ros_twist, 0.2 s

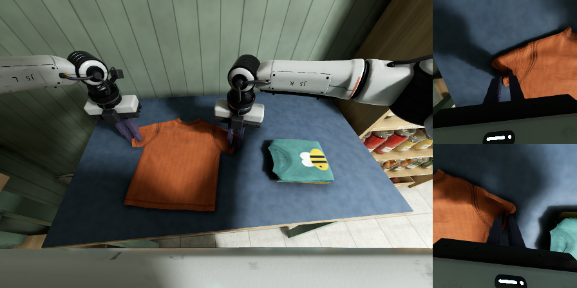R 479 -61 15, 0 1 -100, -20 -98 0, 15. L 503 287 14, 1 0 -100, 9 -100 1, 18. Base. Head 0 54. Camera 142 0 480, 58 0 -81, 0 -100 0

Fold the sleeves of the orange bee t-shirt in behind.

right_twist: {linear: {x: 0.001, y: 0.010, z: -0.006}, angular: {x: 0.00, y: 0.00, z: 0.00}}
right_gripper: {position: 0.012}
left_twist: {linear: {x: 0.000, y: -0.012, z: -0.004}, angular: {x: 0.00, y: 0.00, z: 0.00}}
left_gripper: {position: 0.010}
cmd_vel: {linear: {x: 0.000, y: 0.000}, angular: {z: 0.00}}
head: {pan: 0.00, tilt: 0.00}
